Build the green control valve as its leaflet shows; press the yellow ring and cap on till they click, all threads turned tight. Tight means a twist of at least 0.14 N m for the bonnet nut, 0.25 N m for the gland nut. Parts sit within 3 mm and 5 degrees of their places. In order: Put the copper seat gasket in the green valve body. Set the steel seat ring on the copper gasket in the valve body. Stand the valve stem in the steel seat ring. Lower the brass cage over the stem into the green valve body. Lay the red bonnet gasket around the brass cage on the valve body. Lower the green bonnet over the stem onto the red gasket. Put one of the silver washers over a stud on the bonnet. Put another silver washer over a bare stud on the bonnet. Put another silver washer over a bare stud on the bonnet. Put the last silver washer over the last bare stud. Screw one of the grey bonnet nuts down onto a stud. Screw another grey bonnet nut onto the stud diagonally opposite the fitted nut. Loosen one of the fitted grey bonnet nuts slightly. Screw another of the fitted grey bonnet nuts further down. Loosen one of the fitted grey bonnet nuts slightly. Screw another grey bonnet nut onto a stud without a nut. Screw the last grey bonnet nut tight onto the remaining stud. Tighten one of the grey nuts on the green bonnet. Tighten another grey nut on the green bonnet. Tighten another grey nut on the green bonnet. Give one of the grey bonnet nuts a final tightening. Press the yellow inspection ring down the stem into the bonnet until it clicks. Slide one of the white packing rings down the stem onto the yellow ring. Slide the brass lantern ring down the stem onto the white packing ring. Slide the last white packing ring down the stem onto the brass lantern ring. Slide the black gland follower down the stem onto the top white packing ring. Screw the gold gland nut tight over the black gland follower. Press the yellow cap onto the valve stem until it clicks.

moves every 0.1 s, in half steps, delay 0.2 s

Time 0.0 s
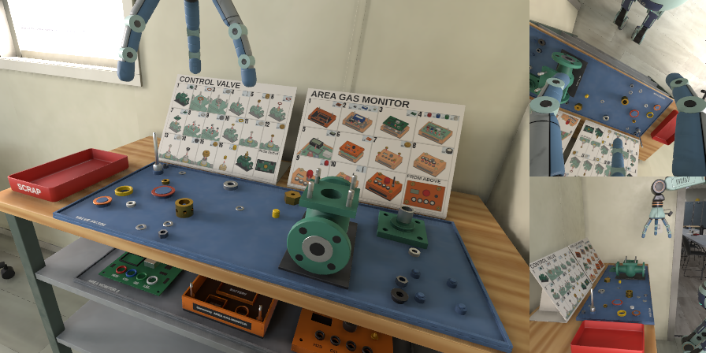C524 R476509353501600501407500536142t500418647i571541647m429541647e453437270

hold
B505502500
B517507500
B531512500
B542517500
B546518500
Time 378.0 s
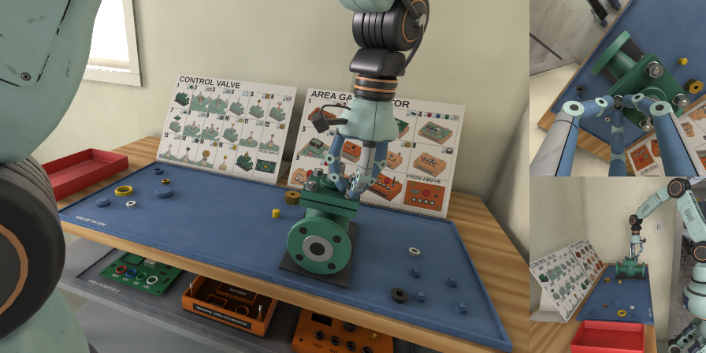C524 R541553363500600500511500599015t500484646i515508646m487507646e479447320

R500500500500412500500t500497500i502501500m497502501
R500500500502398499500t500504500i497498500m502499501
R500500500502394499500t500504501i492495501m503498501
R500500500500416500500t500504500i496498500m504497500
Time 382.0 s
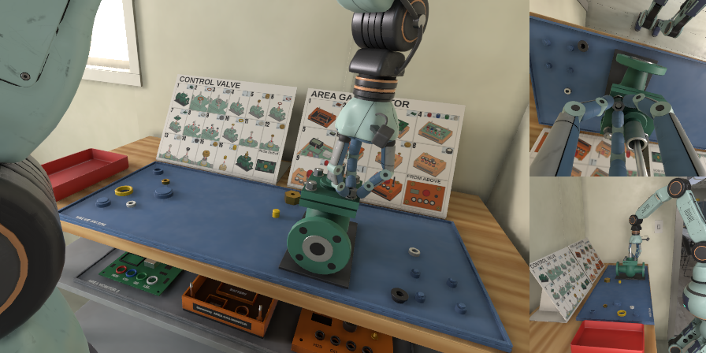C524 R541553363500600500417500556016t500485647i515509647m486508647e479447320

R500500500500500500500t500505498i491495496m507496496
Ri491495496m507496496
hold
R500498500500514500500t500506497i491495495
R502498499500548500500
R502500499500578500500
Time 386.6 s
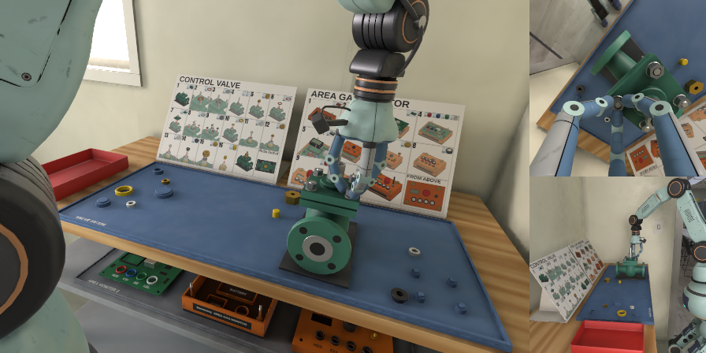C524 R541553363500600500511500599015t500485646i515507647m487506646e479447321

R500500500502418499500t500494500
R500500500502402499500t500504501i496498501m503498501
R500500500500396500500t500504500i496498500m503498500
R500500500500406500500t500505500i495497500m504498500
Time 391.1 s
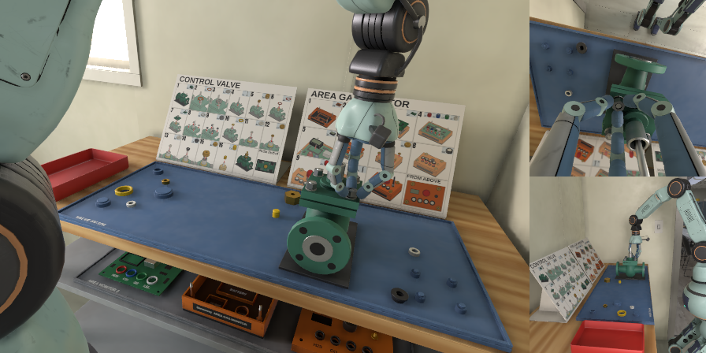C524 R541553363500600500420500559016t500485647i516509646m486507647e479447321

R500500500500592500500t500506497i491495495m508495495
R500498500498600501500t500507497i490495495m508495495
R500498500498598501500t500508496i489494494m510495494
R500498500500588500500t500506497i491495496m508496496
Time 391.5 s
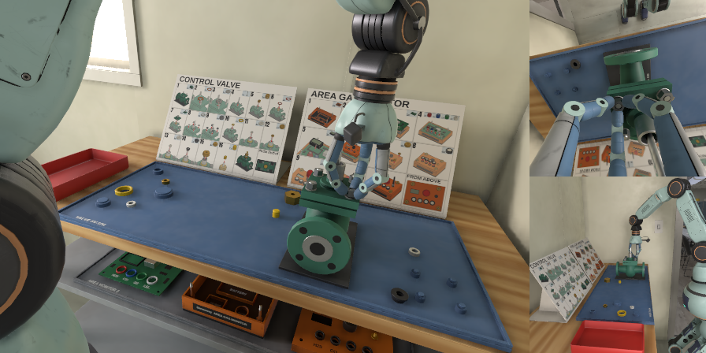C524 R541553363500600500459500591013t500486646i514508646m488506646e479447321

R500498500500558500500t500502499i497498499m503499499
Rt500499500i501501500m499501500
R501500502500484500500t500497500i503502500m497502500
R500500500500454500500t500495500i504503500m496503500
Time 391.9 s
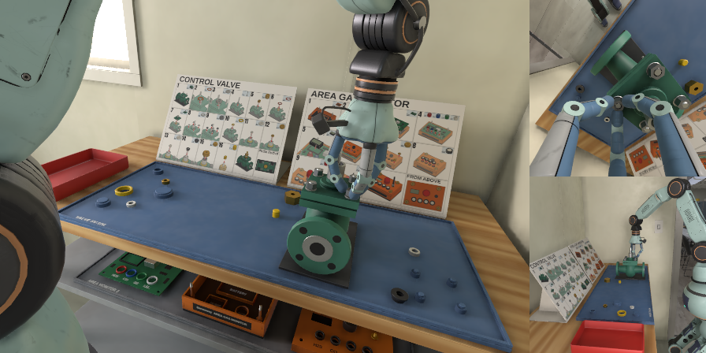C524 R541553363500600500511500599014t500485646i515508646m487507646e479447321

R500500500500426500500t500493500i505504500m494504500
R500500500502404499500t500504501i497499501m503499501
R500500500502396499500t500504501m503499501
R500500500500400500500t500505500i494497500m504498500
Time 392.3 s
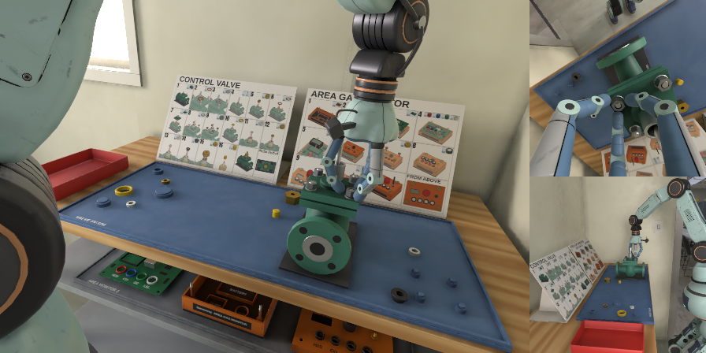C524 R541553363500600500470500595026t500479646i519511646m483510646e479447321

R500500500500426500500t500503499i499499499
R500500500500460500500t500505497i494496496m505497497
R500500500500482500500t500509496i489493494m510494494
Rt500509496i488493494m511493494
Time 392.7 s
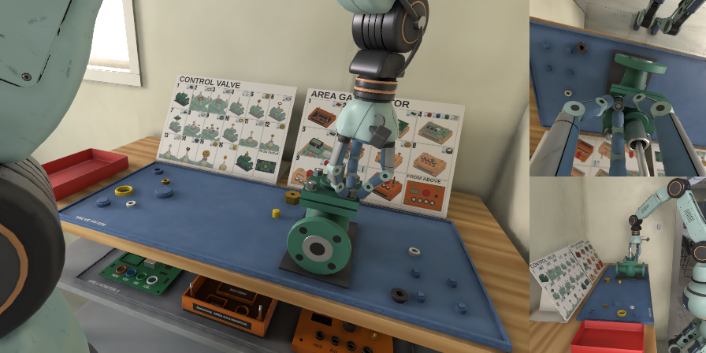C524 R541553363500600500419500559016t500485647i515509647m487508647e479447321

Rt500506497i491495496m508495496
hold
R500498500500504500500
R500500500500530500500
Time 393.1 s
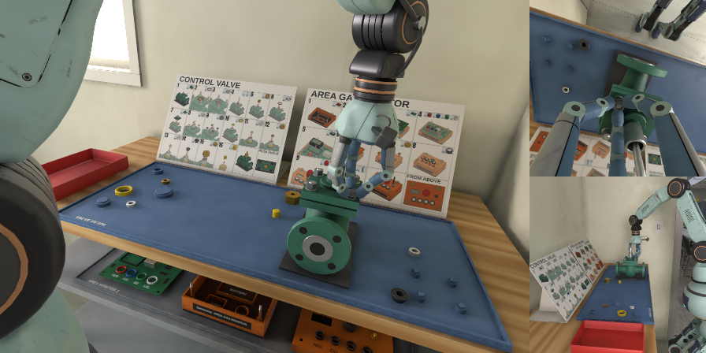C524 R541553363500600500416500555013t500487646i514508646m488507646e479447321

R500500500500566500500
R500498500500590500500
R500498500500600500500t500507497i490494495m509495495
R500500500498600501500t500509496i489494494m511495494
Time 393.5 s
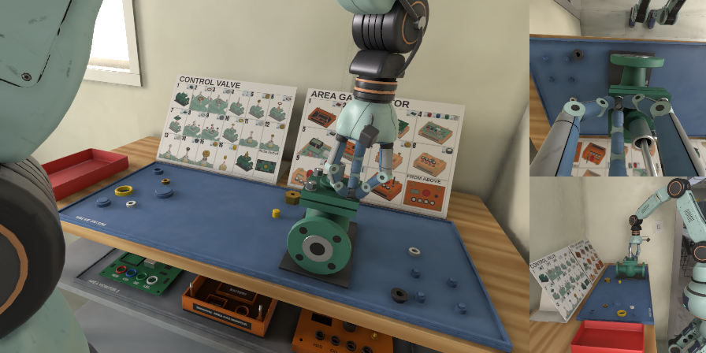C524 R541553363500600500439500579013t500486646i514508646m488507646e479447321

R500500500498594501500t500508497i490495495m509495495
R501498502500564500500t500503498i496498498m504498498
R501498502500528500500t500499500i501501500m499500500
R501500502500490500500t500497500i503502500m497502500
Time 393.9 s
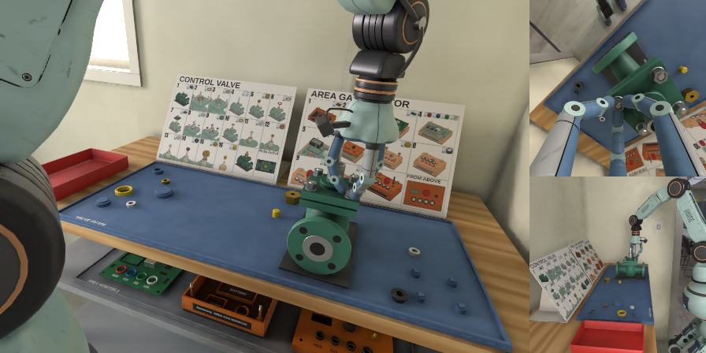C524 R541553363500600500505500600013t500486646i514508646m488507645e479447321

R500500500500460500500t500496500i504503500m496503500
R500500500500432500500t500493500i505503500m494504501
R500500500502408499500t500501500i498499500m501500501
R500500500502398499500t500504501
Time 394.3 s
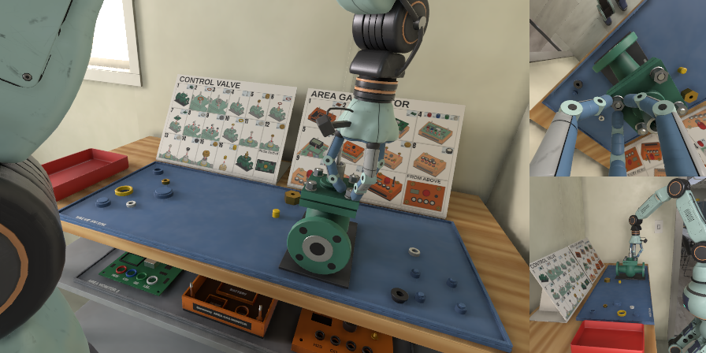C524 R541553363500600500490500600021t500482646i517510646m485509646e479447321

R500500500500396500500t500505500i492496500
R500500500500420500500t500505500i500501500m504497500
R500500500500454500500t500502499i498499499m502499499
R500500500500508500500t500505497i494496496m507496496
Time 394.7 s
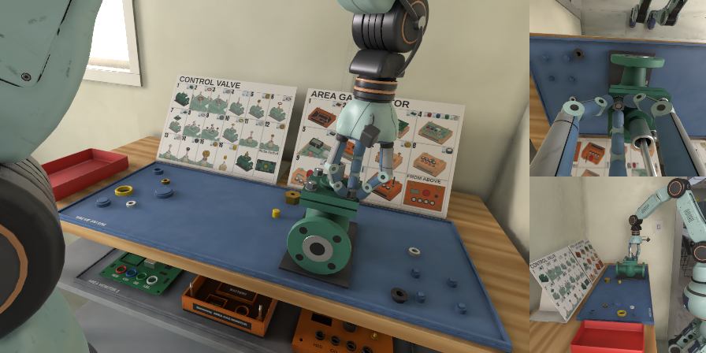C524 R541553363500600500431500572018t500484647i516509647m486508647e479447321

R500500500500558500500t500507496i490494495m509495495
R500500500500588500500t500506497
R500500500500602500500t500507497i490495495m508495495
R500498500498600501500t500508496i489495494m509494494
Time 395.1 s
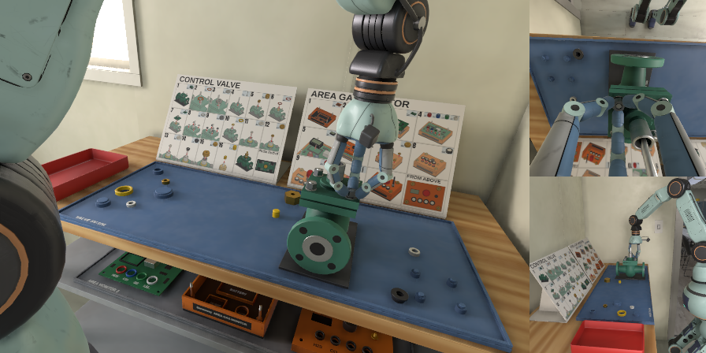C524 R541553363500600500438500579013t500486646i514508646m488507646e479447321

R500498500498592501500i490495495m509495495
R500500500500566500500t500503498i496498498m504498498
R500498500500528500500t500499500i501500500m499501500
R501498502500490500500t500497500i503502500m497502500
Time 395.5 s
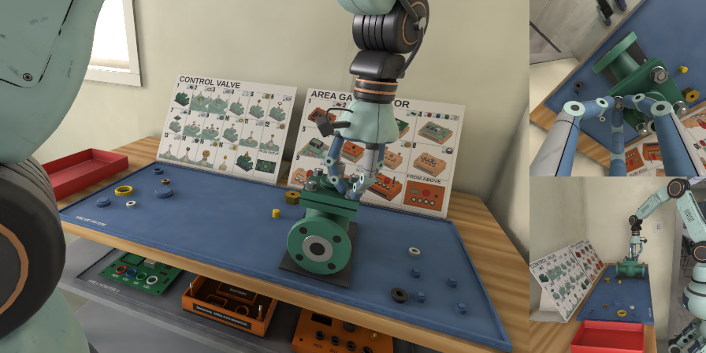C524 R541554363500600500505500600013t500486646i514508646m488506645e479447321

R499500503500460500500t500496500i504503500m496503500
R500500500500432500500t500493500i505503500m494504500
R500500500502408499500t500501501i499499501m501500501
R500500500502398499500i492496501m502499501
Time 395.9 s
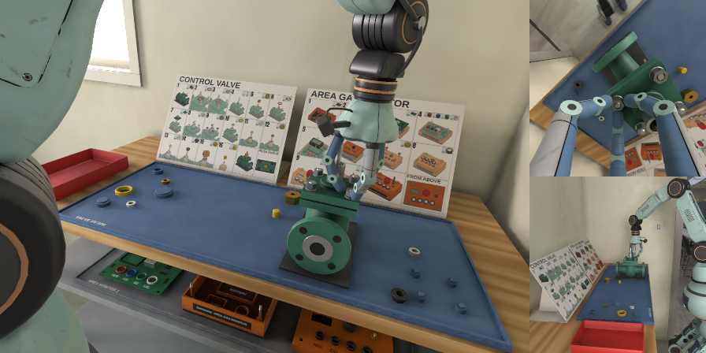C524 R541553363500600500498500600019t500483646i517509646m486508645e479447321

R499500498500398500500
R500500500500422500500t500505500i498499500m504498500
R500500500500456500500t500505500i501500499m504497500
R502500499500506500500t500502499i495496498m502499499
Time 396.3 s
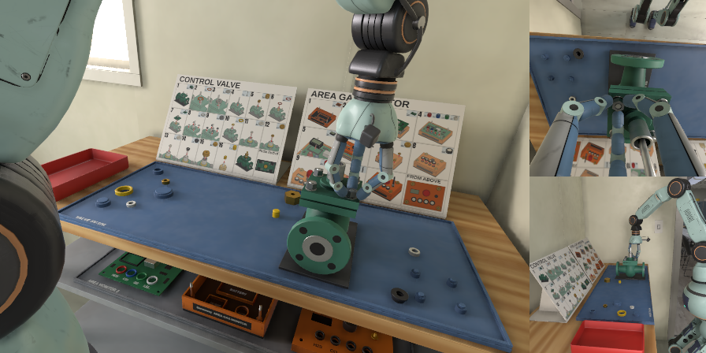C524 R541553363500600500426500567017t500483647i514509648m486509646e479447321

R500500500500558500500t500504497i489493495m506497496
R500502500500588500500t500506496i486492494m508494495
R500500500500600500500t500508496i486493493m509494494
R503500501498602501500i485493492m510494494
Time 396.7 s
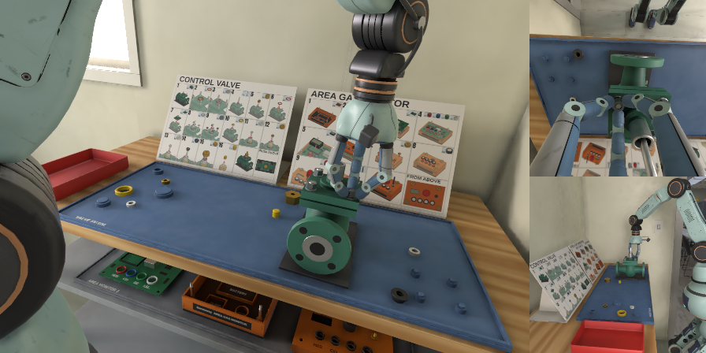C524 R541553363500600500438500579014t500485646i514507647m488508646e479447321

R503500501498594501500i487494494m509495495
R501500502500562500500t500503499i495497498m504498499
R500500500500528500500t500499500i501500500m499501500
R502500499500492500500t500497500i503502500m497502500
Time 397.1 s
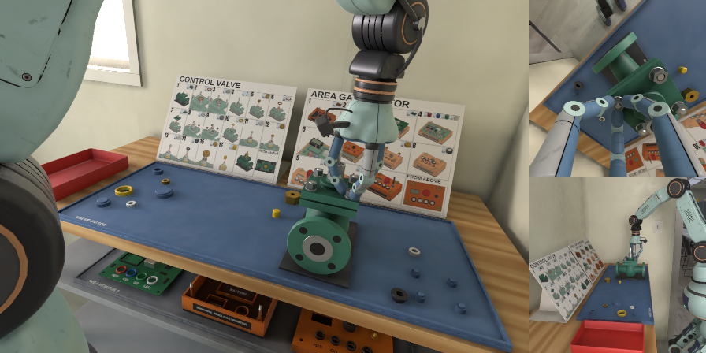C524 R541554363500600500505500600013t500485646i513507647m488506645e479447321

R501500502500460500500t500496500i504503500m496503500
R500500500502430499500t500493500i507504500m494504501
R500500500502408499500t500502500i497499499m501499501
R500500500500398500500t500505500i495497500
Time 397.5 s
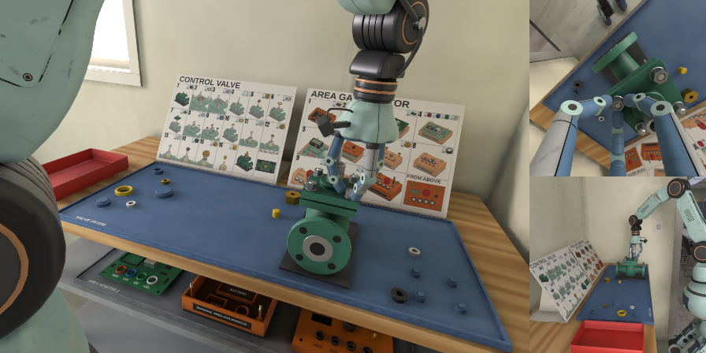C524 R541553363500600500490500600021t500481647i516509647m485509646e479447321

R500500500500396500500t500505500m504498500
R500500500500420500500t500505500i499499500m505498500
R500500500500452500500t500503498i495497497m504498498
R500500500500478500500t500506497i490494494m509495495
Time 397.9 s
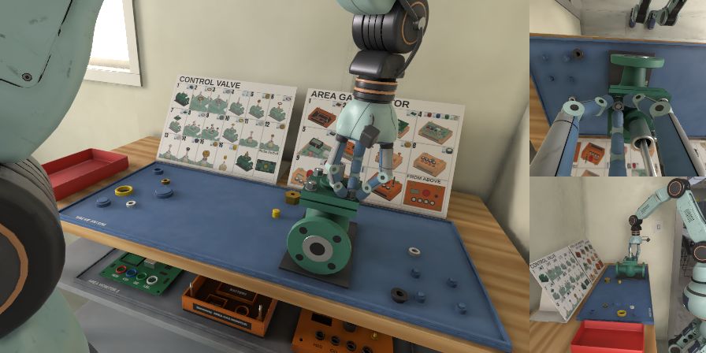C524 R541553363500600500426500567017t500484647i515509648m486508647e479447321

Rt500506496i489493494m509495494
Ri490494495m508496495
hold
Ri491495495
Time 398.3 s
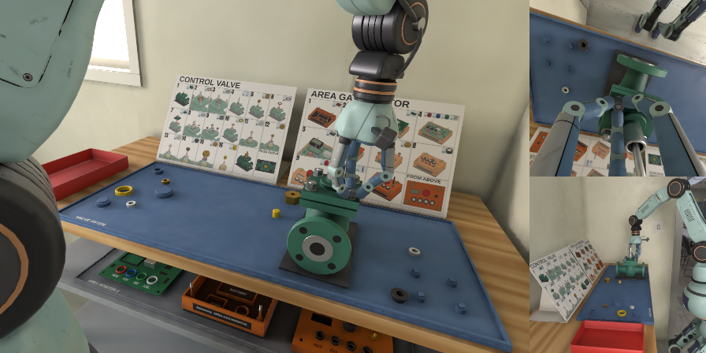C524 R541554363500600500416500555013t500486645i513508646m488507646e479447321

Rt500505498m508496496
hold
R502496499
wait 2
R500496500500506500500t500507497i489493494m510495495
R500496500500536500500t500508496i488492493m511494493
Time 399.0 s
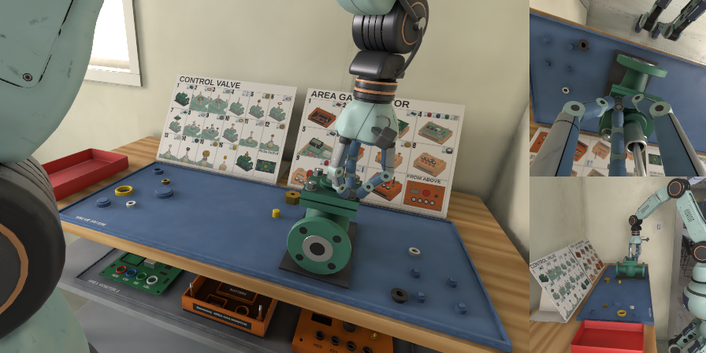C524 R541554363500600500417500555013t500486646i513508646m488507646e479447321

R500498500500570500500t500507496i489493494m510495494
R500498500499592498500t500505498i491495496m508496496
R500496500499600498500t500506497i489494494m508495495
R500496500500598500500t500507497i487494494m509494495
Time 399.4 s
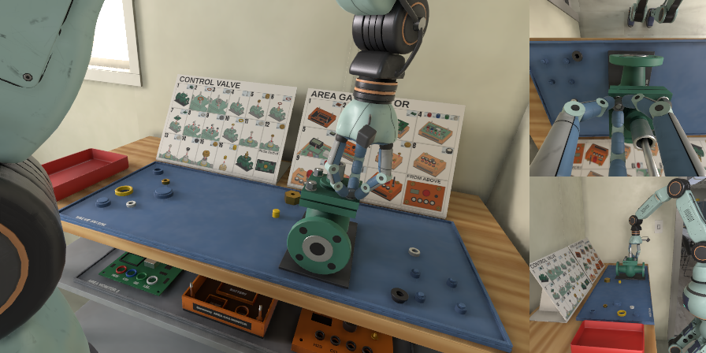C524 R541554363500600500442500581013t500486646i514507646m488507645e479447321

R500498500500590500500t500506497i490495495m508495496
R501498502500556500500t500502499i497498499m503499499
Rt500499500i501501500m499501500
R500498500500486500500t500497500i503502500m497502500
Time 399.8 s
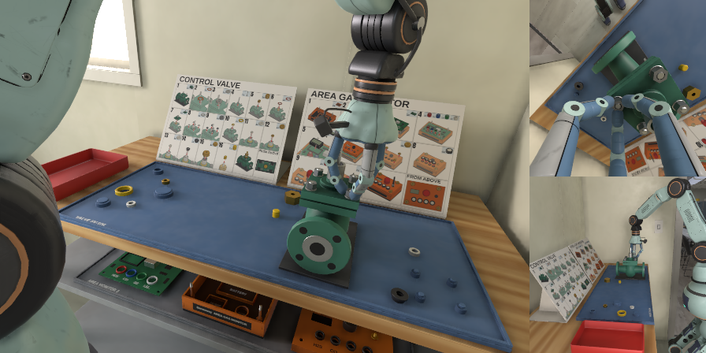C524 R541554363500600500507500600013t500485646i514507647m488506645e479447321

R500498500500454500500t500496500i504503500m495503500
R500500500501424502500t500494500i505504500m494504501
R500502500501406502500t500504500i495498500m502499501
R500502500500398500500t500505500i495498500m503498501
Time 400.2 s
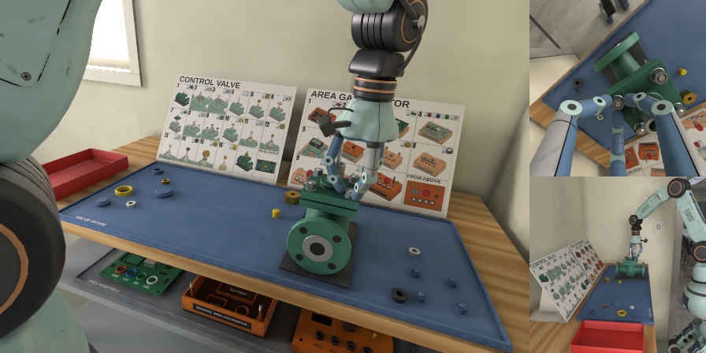C524 R541553363500600500487500599021t500481646i517509647m485509646e479447321

R500500500500400500500i494497499
R500500500502428499500t500501500i498498499m502498500
R502500499502464499500t500504498i493495496m505497497
R502500499500518500500t500508496i488493493m510495494
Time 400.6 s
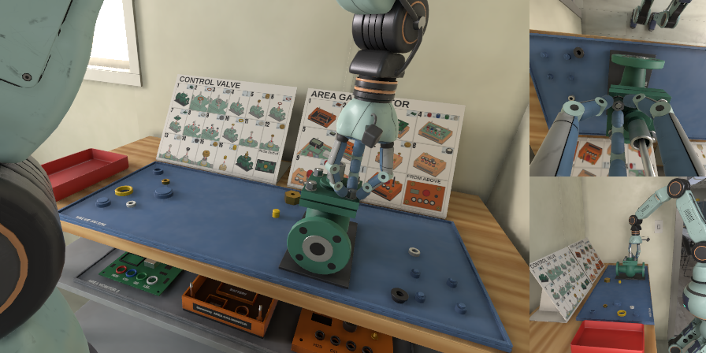C524 R541553363500600500424500565017t500484647i515509648m486508647e479447321

R500500500498566501500t500508496i487492493m511494494
R500498500498592501500t500508496i486492492m511493493
R500498500499600498500i486492492
R500498500499598498500
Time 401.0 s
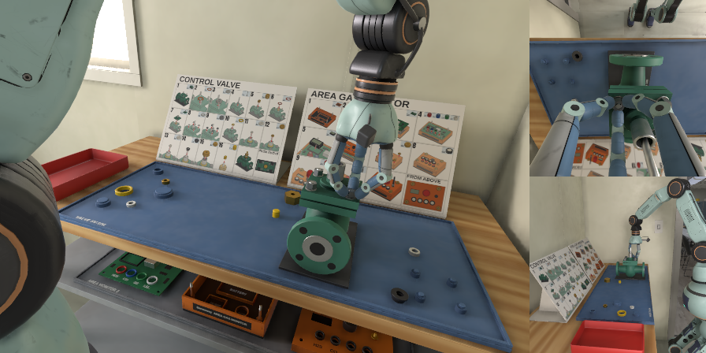C524 R541554363500600500442500582013t500486646i514508646m488507646e479447321

R500498500500590500500t500506497i489494495m508496496
R500498500500556500500t500502499i496498499m503499499
Rt500499500i501501500m499501500
R501498502500484500500t500497500i503502500m497502500
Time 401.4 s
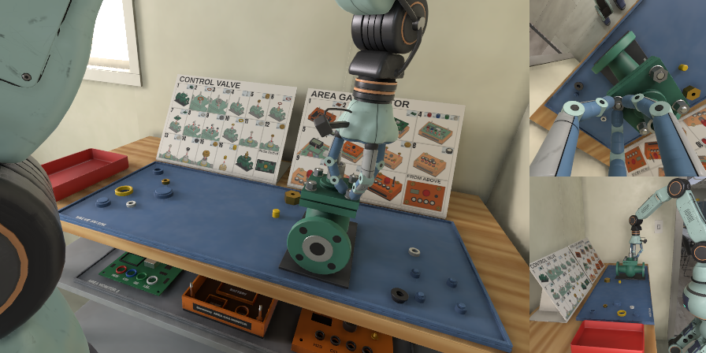C524 R541554363500600500502500600013t500486646i514507646m488506645e479447321

R501500502501454502500t500496500i504503500m496503500
R500500500501426502500t500494500i505503500m494504501
R499500498500404500500t500503501i495498500m502499501
R500500500502396499500t500504501i495497500m503498501
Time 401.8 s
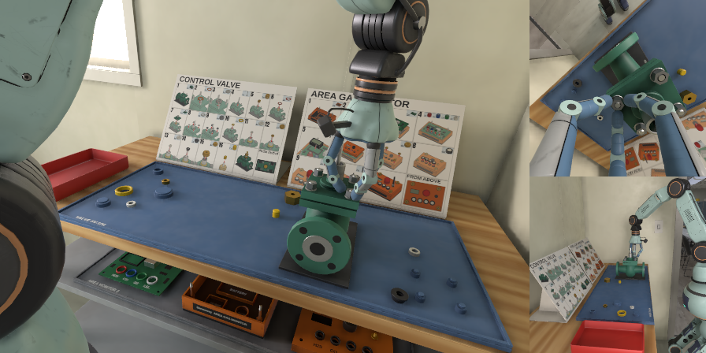C524 R541553363500600500487500599021t500482646i517510647m485509646e479447321

R500500500502402499500m504498500
R500500500500428500500i498498499
R500500500500466500500t500505498i493495496m506497497
R500500500500518500500t500508496i488493493m510494494
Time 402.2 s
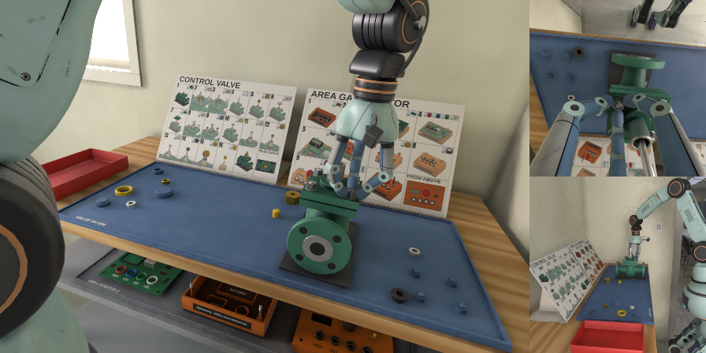C524 R541553363500600500424500565017t500484647i515509648m486508647e479447321

R502500499500566500500t500508495i487493493m511494494
R502500499500592500500t500506497i490494495m508495496
R500498500497602499500t500506497i489494494m508495495
R500498500498600501500t500507496i487493493m510494494
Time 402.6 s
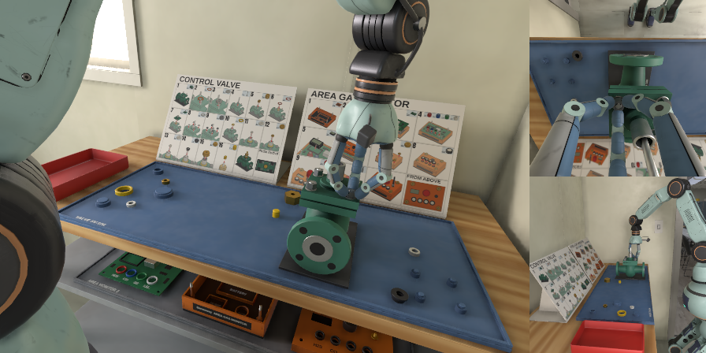C524 R541554363500600501442499581013t500486646i514508646m488507646e479447321

R500500500500588500500t500506497i490495495m508495496
R500498500500556500500t500502499i497498499m503499499
Rt500499500i501501500m499501500
R501500502500484500500t500497500i503502500m497502500
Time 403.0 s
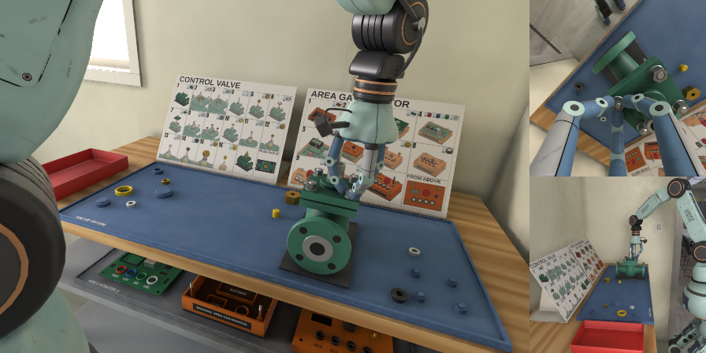C524 R541554363500600500507500600013t500485646i514507646m488506646e479447321

R500500500500454500500t500496500i504503500m496503500
R500500500500426500500t500493500i505504500m494504501
R500500500500406500500t500503501i496498500m503499501
R500500500500396500500t500504501i496498500m503498501
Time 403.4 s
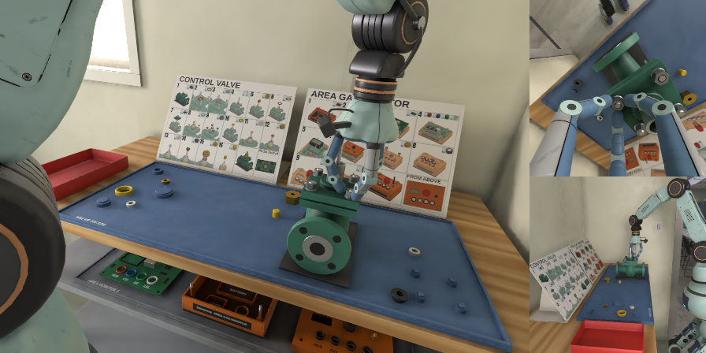C524 R541553363500600500487500599021t500481646i517510647m485509646e479447321

R500500500502402499500t500505500m504497500
R500500500502430499500m501499499
R500500500500460500500t500505498i494496497m506497497
R500500500500482500500t500508496i489493494m511494494
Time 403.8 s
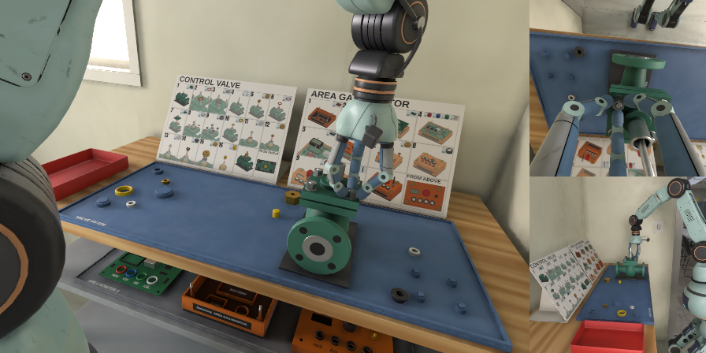C524 R541553363500600500428500570017t500484647i516510647m486508647e479447321

Ri490494495m509495495
R502500499500500500500
Rt500505498
R500498500500502500500
R500498500500530500500t500506497i490493494m509495495
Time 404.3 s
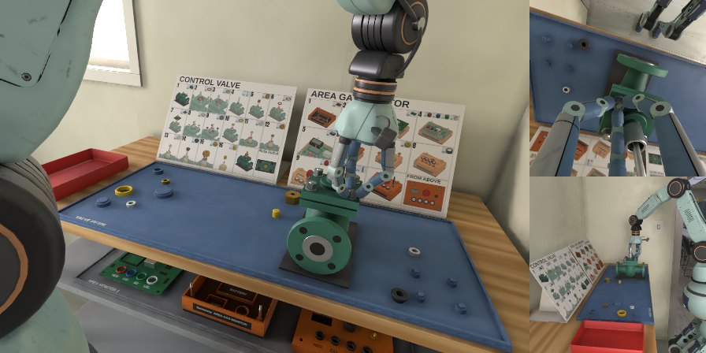C524 R541554363500600500416500555013t500487646i514509646m488507646e479447321

R502500499500566500500i489493494m510494495
R502500499498590501500
R500498500498600501500t500508496i487493493m511494494
R500498500500598500500m511493493
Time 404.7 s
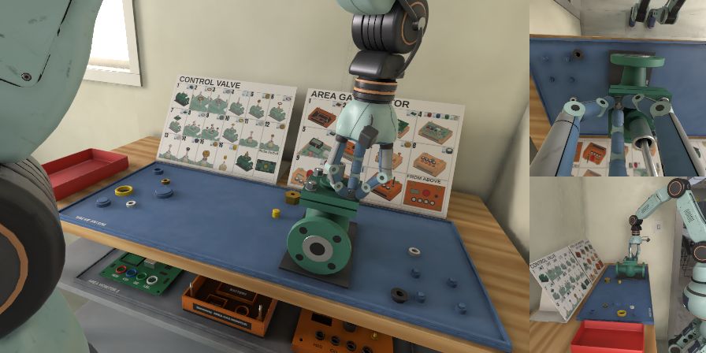C524 R541554363500600500439500579013t500486646i514508646m488507646e479447321

R500498500500592500500t500507496i489494494m510495494
R500498500500566500500t500503499i495497498m504498498
R500500500500530500500t500499500i501500500m499501500
R500500500500490500500t500498500i502502500m497502500
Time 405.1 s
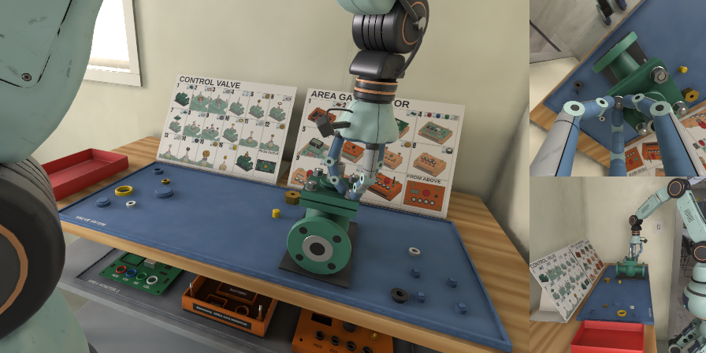C524 R541554363500600500505500600013t500486646i514508646m489506645e479447321

R500500500500460500500t500496500i504503500m496502500
R500500500500430500500t500493500i506504500m494504501
R500500500500408500500t500501500i497499500m501500501
R500500500500398500500t500504500i496498500
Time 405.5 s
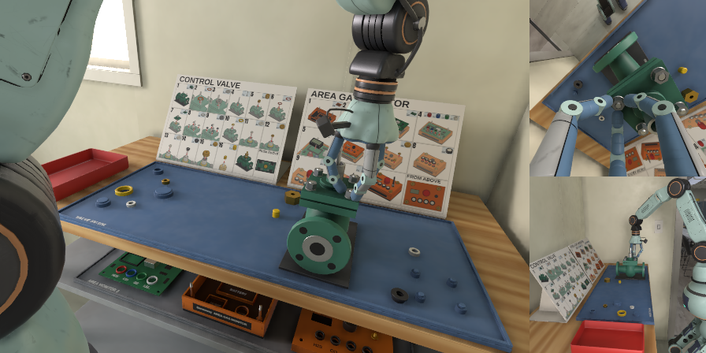C524 R542553363500600500490500600020t500482646i517510646m485508646e479447321

R500500500500398500500t500504500m504498500
R500500500500420500500t500504501i500499500m504497500
R500500500500454500500t500504501m501500500
R500500500500508500500t500501499i496497498m504498498
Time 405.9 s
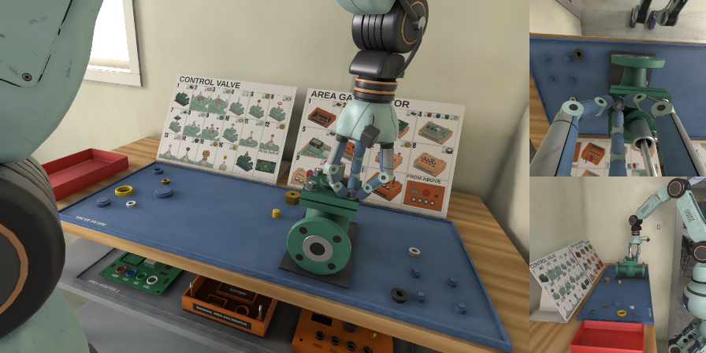C524 R541553363500600500426500567017t500484646i516510647m486508647e479447321

R500500500500558500500t500504497i491495496m508496495
R500500500500588500500i491495496m508495495
R500500500500602500500t500505497i490496495m508494495
R500498500500600500500t500506497i489496495m509494495
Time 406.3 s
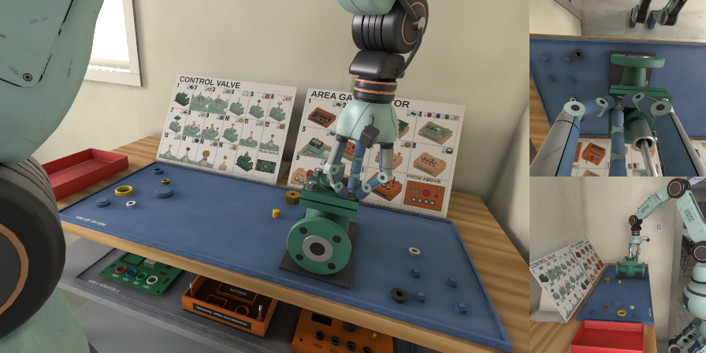C524 R541554363500600500439500579014t500486646i515507646m488507646e479447321

R500498500500592500500i490496496m508495496
R500498500500566500500t500503499i496498499m504498499
R501498502500530500500t500499500i501500500m499501500
R501500502500490500500t500497500i503502500m498502500
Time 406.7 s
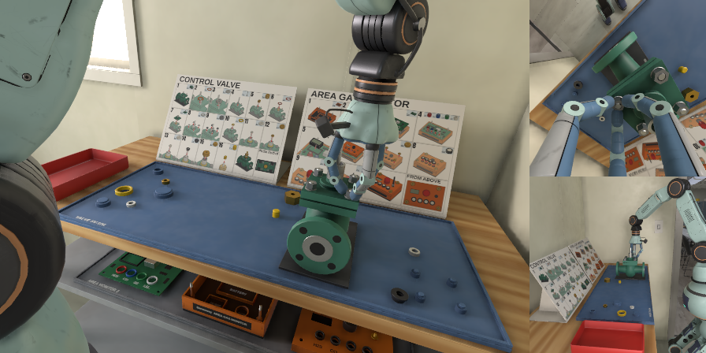C524 R541554363500600500499500600013t500486646i514507646m488506646e479447321

R500500500500460500500t500496500i504503500m496503500
R500500500500432500500t500494500i505504500m494504500
R500500500500406500500t500502500i497500500m502499500
R500500500500396500500
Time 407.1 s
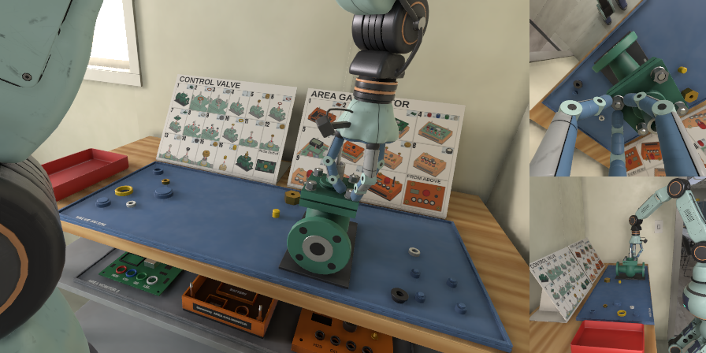C524 R542553363500600500491500600021t500482646i518509646m485508646e479447321

R500500500500398500500m503498500
R500500500500422500500t500504500i499500500m504498500
R500500500500456500500t500501500i499498499m501500500
R500500500500508500500t500503498i493495497m506497497
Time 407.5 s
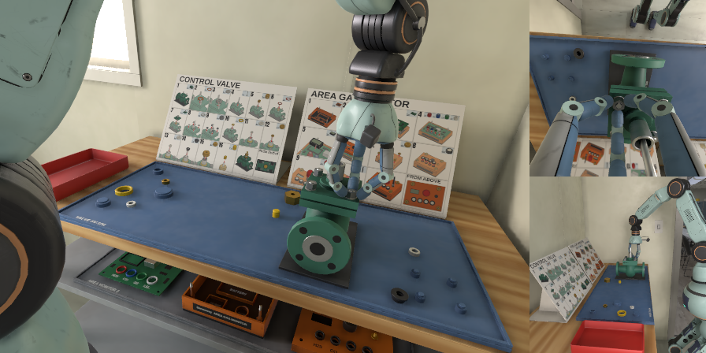C524 R541553363500600500426500567017t500484646i516510647m486507646e479447321

R500500500500558500500t500506497i489493495m509495495
R500500500500588500500i490495495
R500500500500602500500t500506497i489495495m509495495
R500500500500600500500t500507496i488495494m510494494
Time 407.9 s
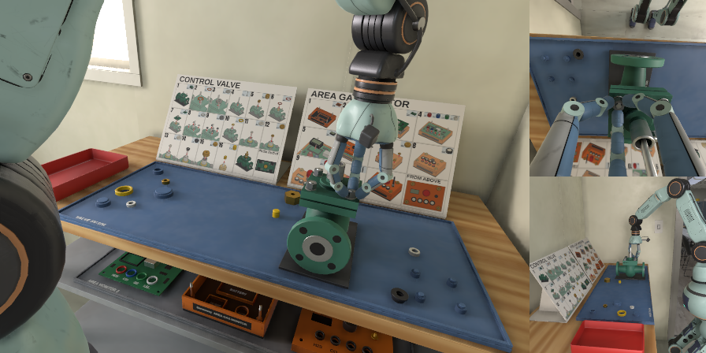C524 R541554363500600500438500579014t500486646i515507646m488507646e479447321

R500500500500592500500t500507497i489495495m509495495
R500500500500564500500t500503499i496498498m504498498
R500500500500528500500t500499500i501501500m499501500
R500500500500492500500t500497500i503502500m497502500
